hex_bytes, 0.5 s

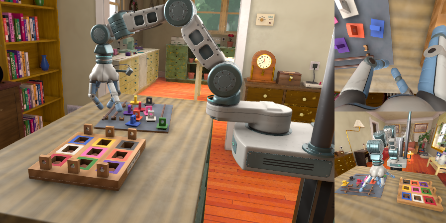R -227 298 1035, 0 100 0, -81 0 -59, 13, tips 0 -16 157, 124 0 138, 0 16 158, -124 0 138. Base. Camera 396, 1 29 96, 100 -4 0

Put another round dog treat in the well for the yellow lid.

3F43D08047EE80F957EA9800800800800800800800800800800800800800800800
